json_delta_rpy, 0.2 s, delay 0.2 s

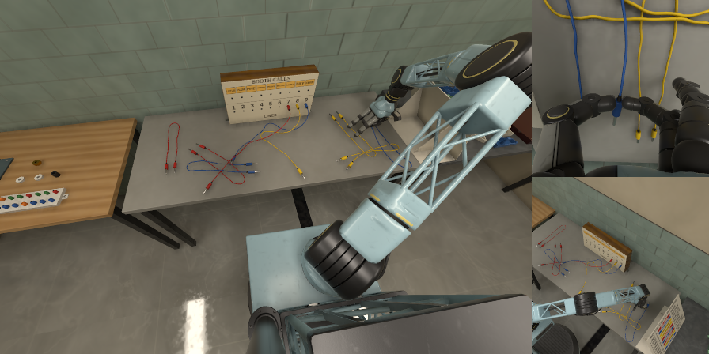R 694 -471 53, 6 7 -100, -17 98 6, 7, tips 0 -19 157, 30 94 176, 0 12 159, -30 106 172. Base. Camera 8 193 781, 52 -8 -85, -14 -99 0

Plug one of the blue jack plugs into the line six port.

{"arm": {"position": {"x": 11.2, "y": 42.2, "z": 29.4}, "rotation": {"roll": -2.3, "pitch": -0.3, "yaw": 0.2}, "grip": 0.00}}
